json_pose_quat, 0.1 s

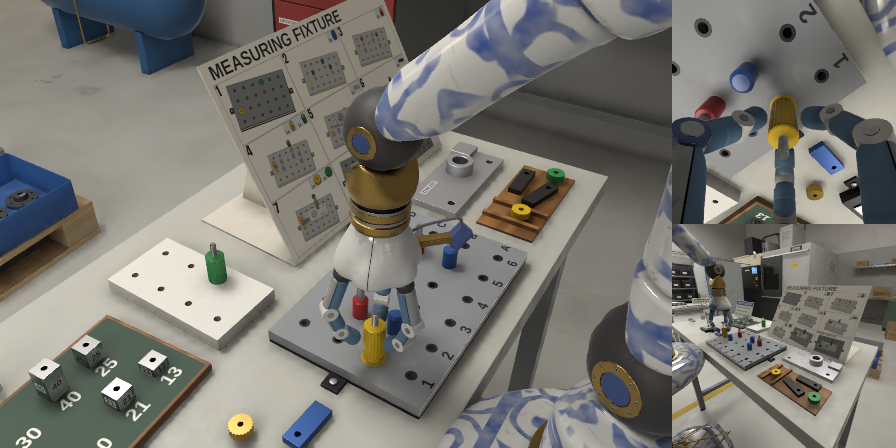R 332 -4 68, 0 1 -100, -30 95 1, 33, tips 0 -24 146, 21 12 146, -21 13 146. Base. Camera 85 442 593, 45 -67 -60, -83 -55 -1
{"arm": {"position": [0.332, -0.004, 0.068], "rotation": [0.001, -0.152, 0.988, 0.006], "gripper": 0.033, "thumb": [0.000, -0.024, 0.146], "index": [0.021, 0.012, 0.146], "middle": [-0.021, 0.013, 0.146]}, "base": [0.000, 0.000, 0.000]}

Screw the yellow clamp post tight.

{"arm": {"rotation": [0.000, -0.155, 0.988, 0.006], "thumb": [0.000, -0.025, 0.146], "middle": [-0.022, 0.013, 0.146]}}
